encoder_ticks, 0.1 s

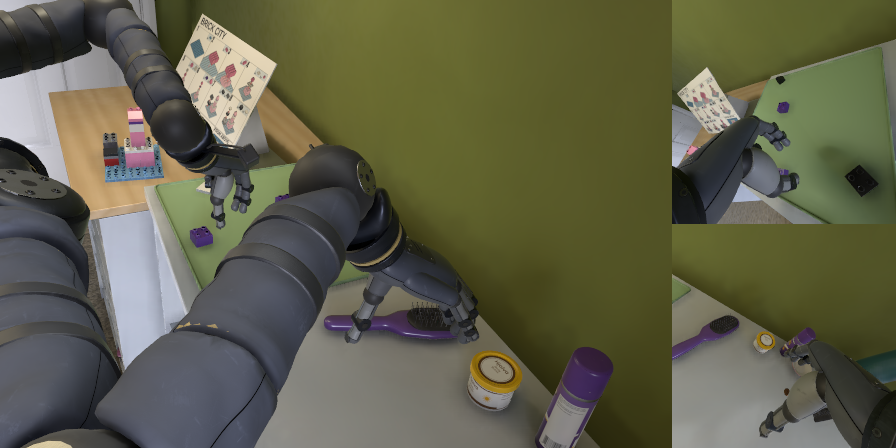R joints 65 110 -55 135 -107 73 -119, 370 -450 1050, 0 0 -100, 88 -48 0, 96, tips 15 -12 123, 21 106 124, 4 106 125, -13 107 122, -28 104 102. L joints 96 8 -101 113 62 -101 127, 444 -22 948, 0 0 -100, -92 -38 0, 42, tips 15 -18 125, 23 -75 126, 7 -76 126, -10 -40 66, -22 -40 59. Torso joints 675. Base. Camera -37 -701 1492, 62 56 -56, 71 -70 9
2793,3295,1427,3581,826,2876,690,96,15,-12,123,21,106,124,4,106,125,-13,107,122,-28,104,102,3144,2138,895,3335,2759,903,3494,42,15,-18,125,23,-75,126,7,-76,126,-10,-40,66,-22,-40,59,675,0,0,2048

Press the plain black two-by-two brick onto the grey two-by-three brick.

2795,3293,1433,3579,832,2882,686,96,15,-12,123,21,106,124,4,106,125,-13,107,122,-28,104,102,3112,2023,920,3239,2778,845,3549,42,15,-18,125,23,-75,126,7,-76,126,-10,-41,66,-22,-40,59,672,0,0,2048
